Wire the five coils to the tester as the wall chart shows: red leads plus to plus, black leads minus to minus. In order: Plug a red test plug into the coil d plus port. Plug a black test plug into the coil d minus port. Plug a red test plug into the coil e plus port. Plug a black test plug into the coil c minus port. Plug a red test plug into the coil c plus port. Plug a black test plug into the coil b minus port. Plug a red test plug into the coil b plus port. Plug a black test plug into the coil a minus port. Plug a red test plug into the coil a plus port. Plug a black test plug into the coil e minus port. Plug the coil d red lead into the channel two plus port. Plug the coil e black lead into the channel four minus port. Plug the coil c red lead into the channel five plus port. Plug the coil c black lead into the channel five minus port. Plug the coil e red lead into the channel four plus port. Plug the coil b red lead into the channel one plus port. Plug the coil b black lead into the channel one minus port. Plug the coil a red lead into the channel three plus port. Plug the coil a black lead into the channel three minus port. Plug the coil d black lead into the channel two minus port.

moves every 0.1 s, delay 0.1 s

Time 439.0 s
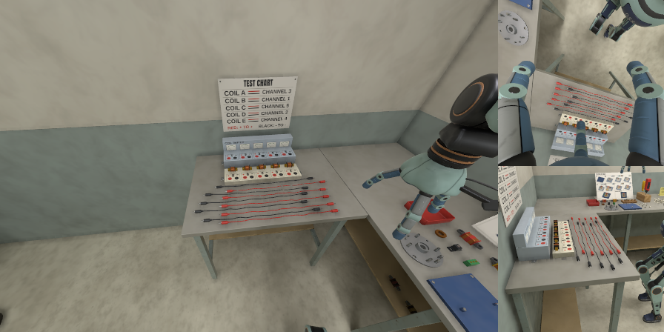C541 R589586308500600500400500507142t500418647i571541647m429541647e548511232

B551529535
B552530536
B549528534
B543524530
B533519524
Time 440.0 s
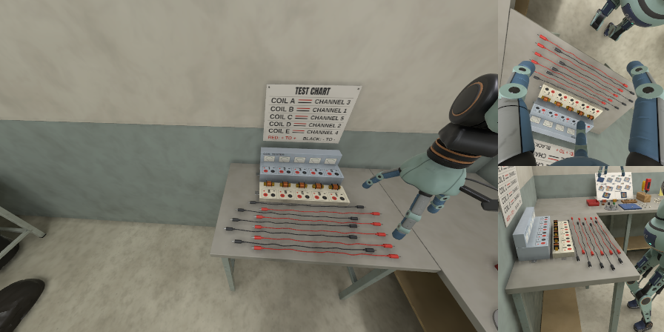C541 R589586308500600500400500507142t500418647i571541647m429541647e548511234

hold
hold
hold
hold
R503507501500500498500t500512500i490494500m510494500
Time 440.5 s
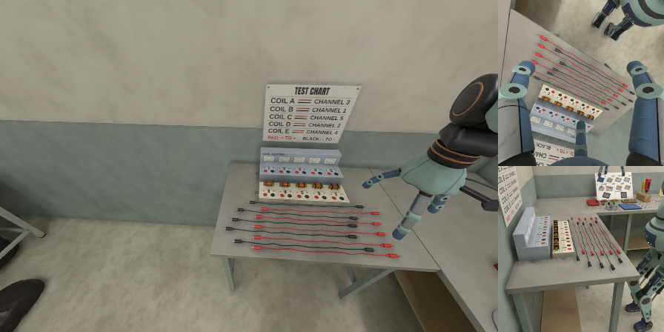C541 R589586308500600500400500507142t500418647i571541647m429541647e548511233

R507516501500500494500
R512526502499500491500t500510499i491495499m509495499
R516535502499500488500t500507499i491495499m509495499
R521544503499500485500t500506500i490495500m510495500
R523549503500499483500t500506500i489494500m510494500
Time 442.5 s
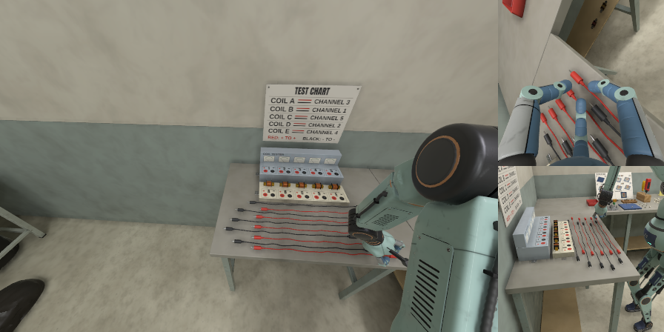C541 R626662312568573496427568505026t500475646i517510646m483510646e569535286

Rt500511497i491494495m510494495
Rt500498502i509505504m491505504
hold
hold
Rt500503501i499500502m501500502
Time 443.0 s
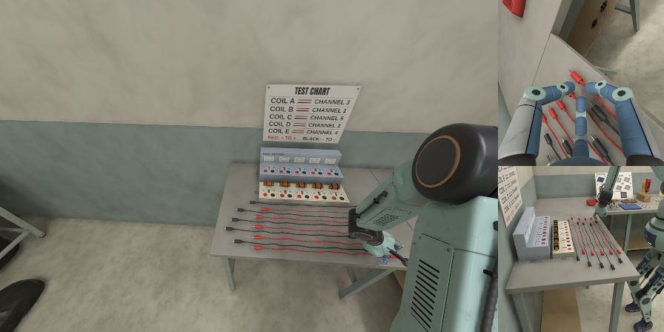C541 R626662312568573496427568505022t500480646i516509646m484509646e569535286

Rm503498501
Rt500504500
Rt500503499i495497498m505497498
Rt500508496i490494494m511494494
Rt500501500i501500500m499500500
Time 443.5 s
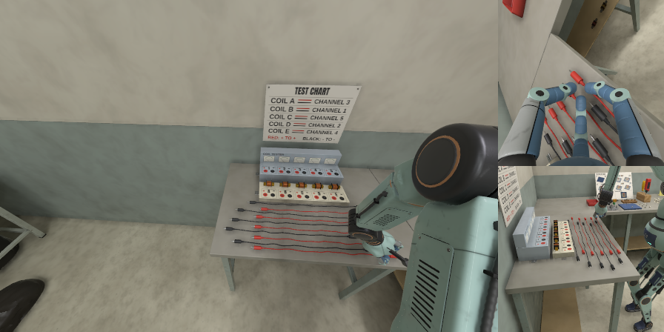C541 R626662312568573496427568505013t500484646i512507646m488507646e569535286

Ri503502502m497502502
hold
hold
hold
R504504500
R509507501500499500500
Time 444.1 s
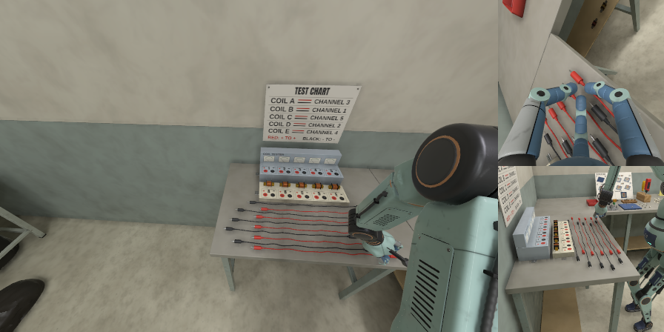C541 R626662312568573496427568505014t500485646i513508647m487508647e569535286

R512509501
R512508501500499501500
R510508501
R508508500
R507507500
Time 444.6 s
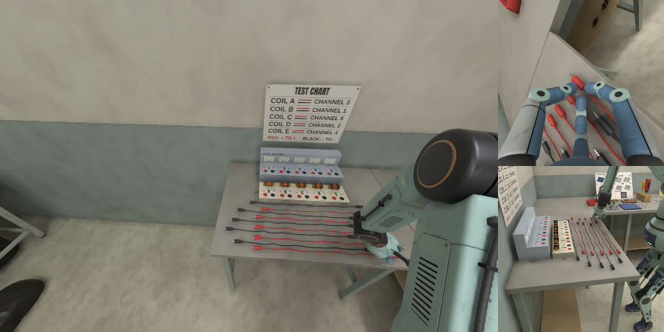C541 R632666312568574496427568504014t500485646i513508647m487508647e574539289

R506506500
hold
R501501500
Rm499501500
Ri501501500
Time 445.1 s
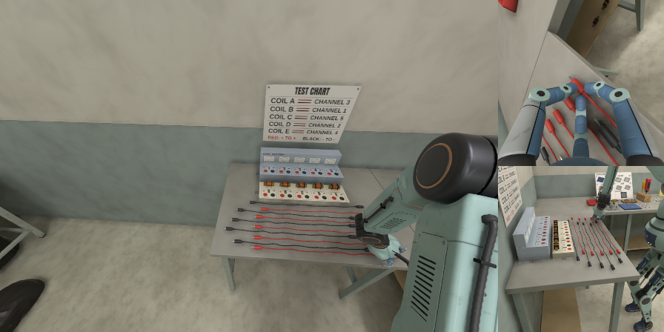C541 R634668312568574497427568504013t500485646i513507646m487507646e576541290

Ri491495498m509495498
Ri484491490m516491490
hold
Ri489496492m511496492
Ri489499494m511500494
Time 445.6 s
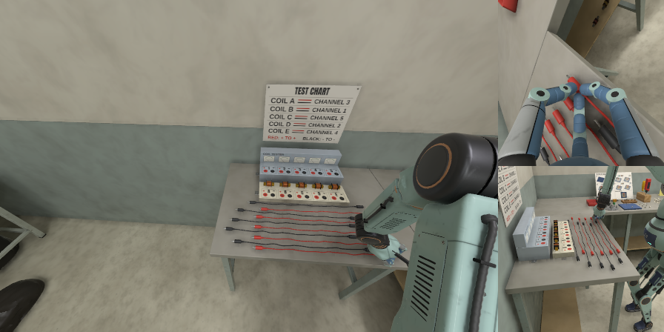C541 R634669312568574497427568504006t500484646i509501644m491501644e576541290

Ri489500495
Rm510500495
hold
hold
hold
R500491500
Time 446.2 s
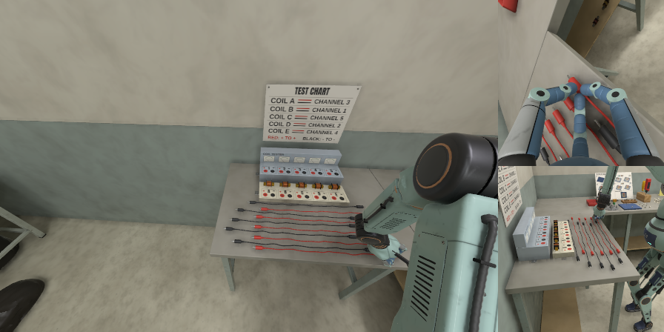C541 R634669312568574497427568504006t500485646i509502644m491502644e576541290

R500481500
R500470500
R499461501500500501500
R494457507500501505500
R487458515501501510500
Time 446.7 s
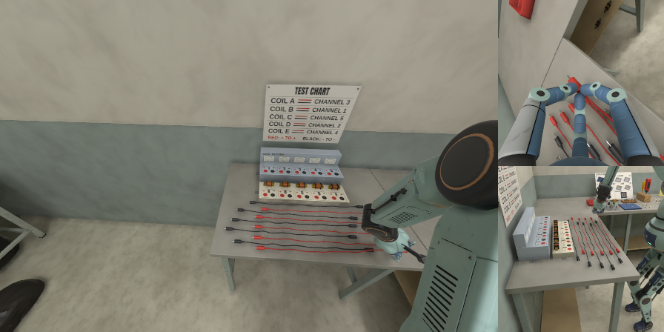C541 R634654312567575497426567504006t500485646i509503644m491503644e572532282

R479466524502502518500
R474475531502503523500
R470480537502503527500
R467483539503503529500
R466484540504504530500
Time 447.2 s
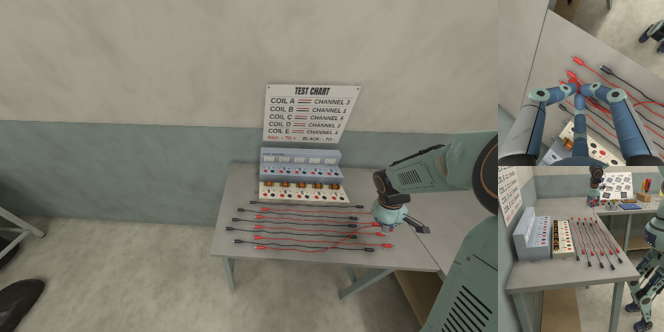C541 R619639327534594497406534510006t500485646i508503644m492503644e567524271

R466485540503504531500
R468488541504503531500
R469491544504503530500
R472496545505503529500
R475501544505503528500
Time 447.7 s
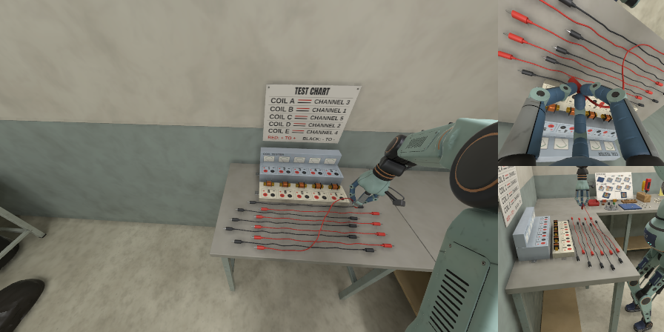C541 R600632350481598504403481517006t500485646i508503644m492503644e573530279

R477504545505504527500
R478506545505504525500
R479511542505503524500
R482517537505503521500
R488524525503502515500
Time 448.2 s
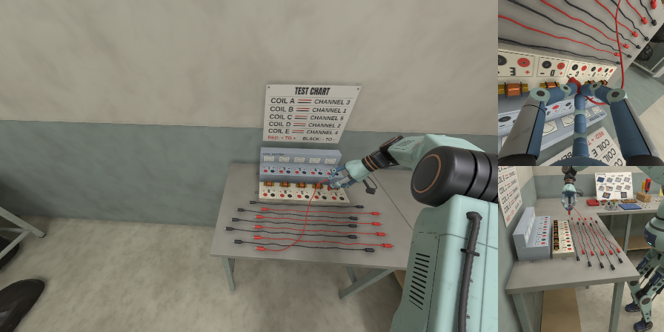C541 R587634373441579514423439518006t500485646i508503644m492503644e583550294

R494530512501501508500
R498529503501501503500
R500522500
R500513499
R500506500
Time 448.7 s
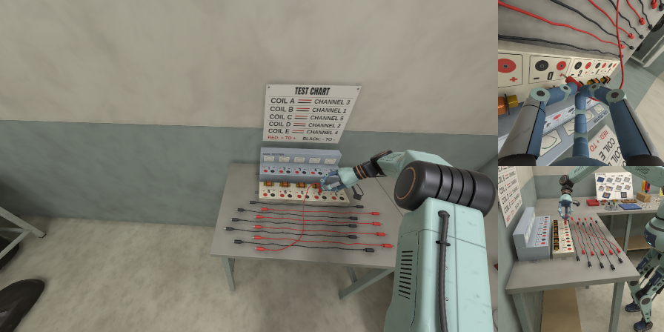C541 R585647379433572517430431517004t500485646i507502643m493503643e588563301

hold
hold
hold
R497504500501500502500
R495509501501500503500
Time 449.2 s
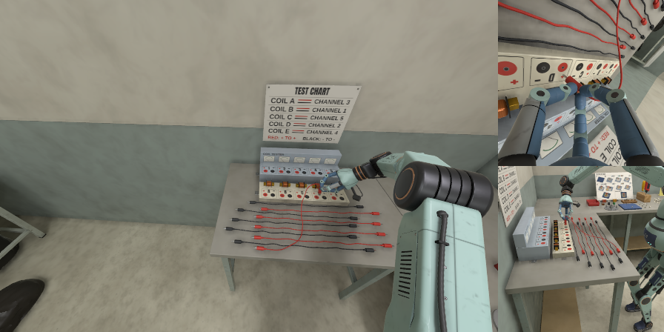C541 R585648379433572517430431517004t500485646i507502643m493503643e588563301

R495512501501500503500
R495511501502500503500
R496509500
R499507500501500501500
R501507500
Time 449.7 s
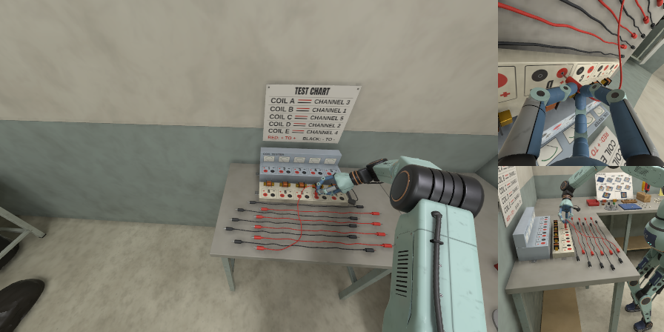C541 R582653379429568519433427515005t500485646i507504644m493504643e588567303

R503507500
R505507499i491494494m509494494
R507506498
Ri492491494m509492494
hold
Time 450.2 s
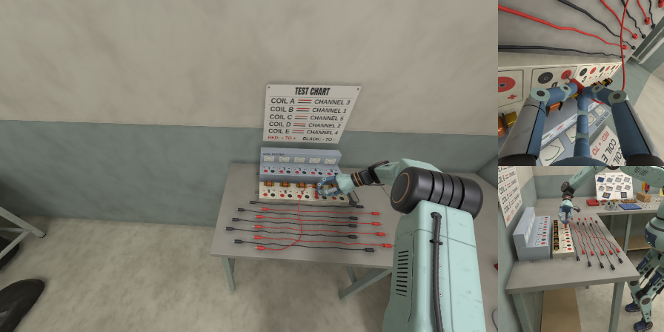C541 R584654379429567519434426515008t500485646i506508644m492508644e590568303

R501505500
hold
hold
hold
hold
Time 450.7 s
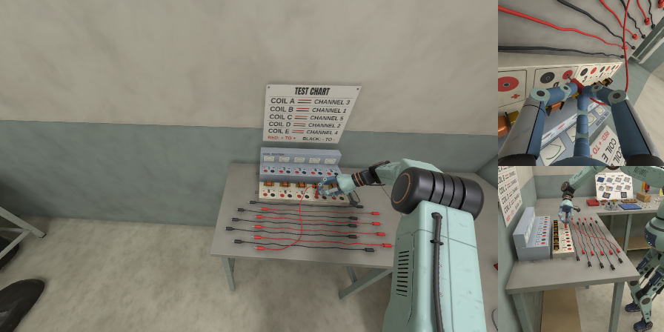C541 R585654379429567519434426515008t500485646i507507644m492508644e590569303

hold
R499500500
R500496500
R500497499
R501501497i491498495m509498495
R501504497i491500496m509500496
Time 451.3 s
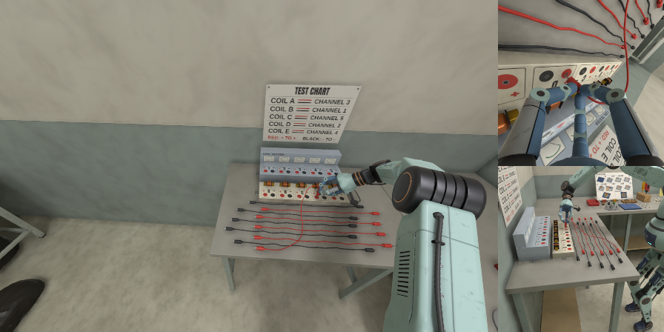C541 R585653378429568519434426515004t500485646i507502643m493502643e590567302

R501507499
R500507500i490498495m508497496
Ri489495493m508494495
hold
hold
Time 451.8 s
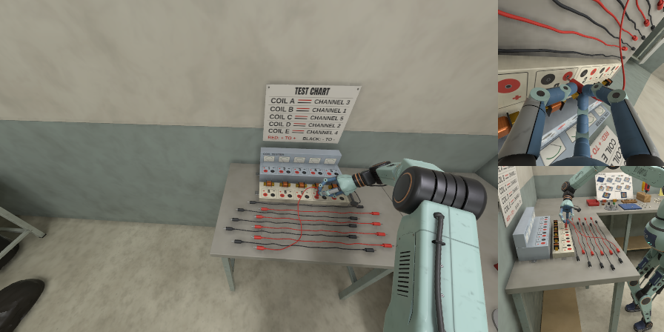C541 R585654378429568519434426515008t500485646i509506645m494507644e590568302

hold
hold
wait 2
R500498500
R500494500
R498497499
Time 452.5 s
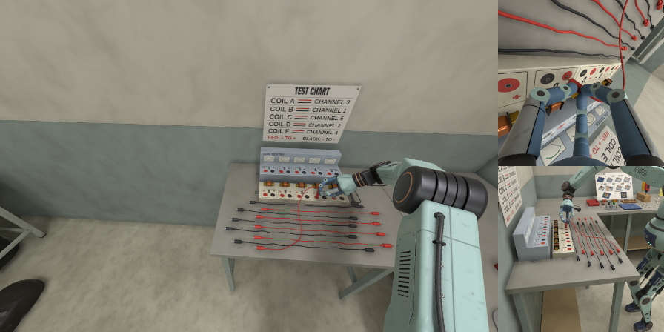C541 R585653378429568519434427515005t500485646i508503644m493504643e590567302

R496501498m509498495
R497505498i490499495
R499507499
R500507500
R500505500499500500500i490495494m509495495
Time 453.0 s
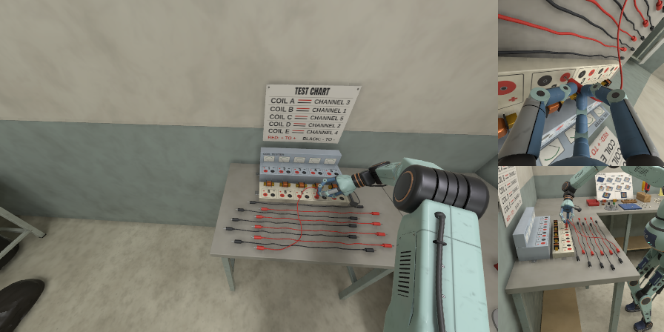C541 R584654377429568519434426515007t500485646i508505645m493506644e590566302

Ri490493493
hold
hold
hold
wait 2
R501507500
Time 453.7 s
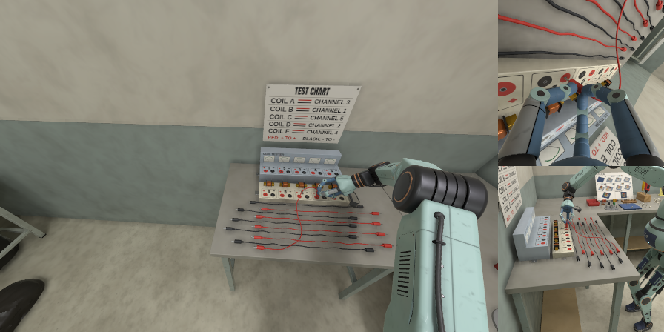C541 R584654377429568519434426515007t500485646i508505645m493507644e590567302

R502510500
R503513499
R503514499
R503514500
R503513501
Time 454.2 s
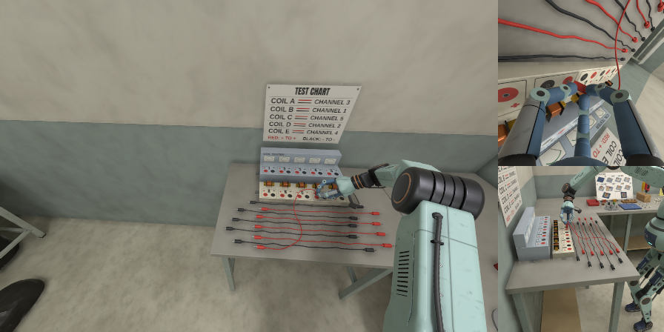C541 R584656377429567519434426515013t500485646i512511647m493510645e590569303

R502506500
R501503499
hold
R500501500
R500500500
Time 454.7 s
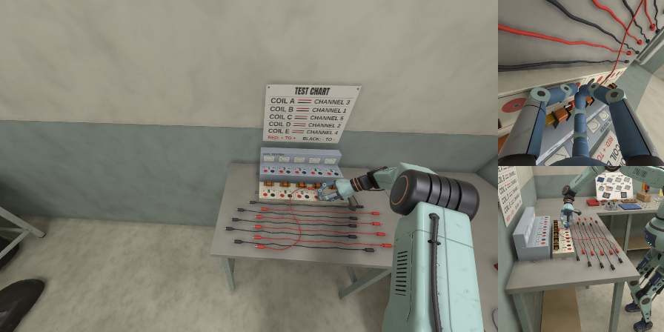C541 R585660377429568519434427515001t500486646i507501643m495501642e591571303

hold
hold
R500492500t500488501i515512504m483512505
R500483501500500499500t500478501i521515504m477515505
R499477502499502495500t500484500m479513504
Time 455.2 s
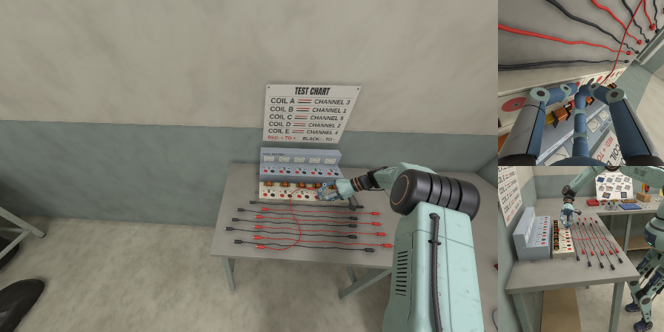C541 R585659377429568519434427515006t500483646i508503643m493503643e591570303

R496476503497505491500t500493500
R494481505495507485500
R493487507493509481500t500501500
R492490508492509479500
R492491509492509479500
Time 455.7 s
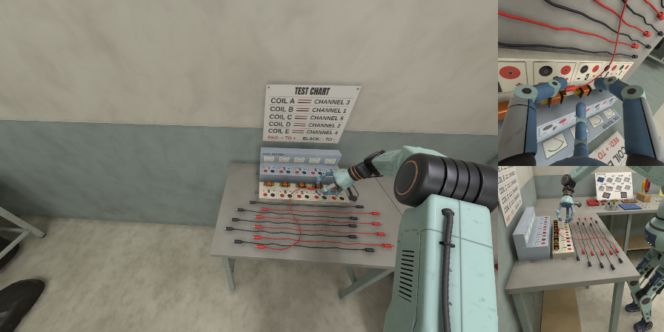C541 R583649379447582520422443527048t500467647i527516647m473515647e582556299

R492496510492510479500
R491503511492510480500
R490510512491509481500
R490513512491509482500
R492512509493507485500
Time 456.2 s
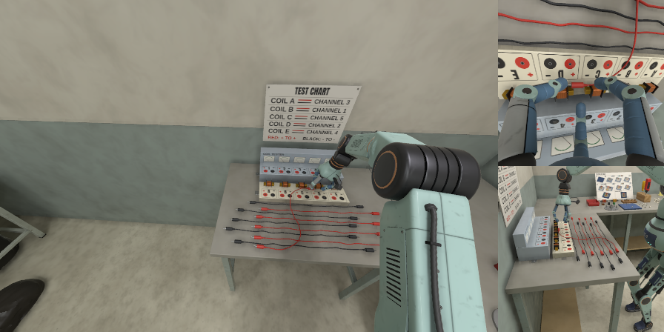C541 R581648384480597513415476546048t500468647i528516647m473516647e569552302

R495508506495505490500
R498504503497503495500
R499502501499501498500
hold
hold
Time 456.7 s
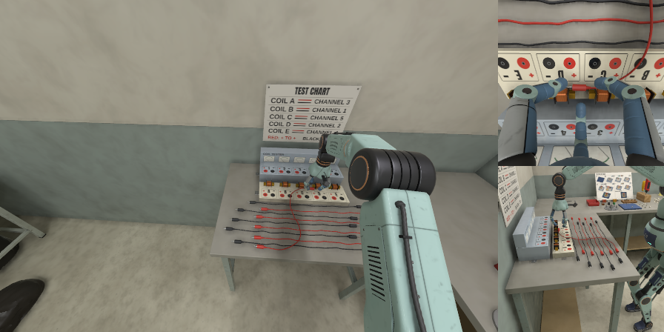C541 R578653387500600504417498556048t500468647i528516647m473516647e563557306

hold
R501505500
R501510501
R500512501
R500512501
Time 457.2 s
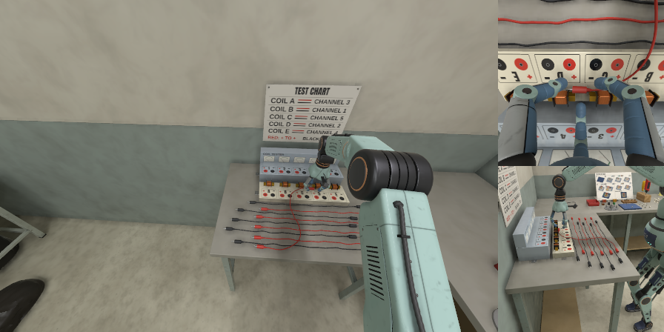C541 R578656387500600504417498556048t500468647i528516647m473516647e563558307

R500511500
R500510500
R500509500
R500507500
R500504500
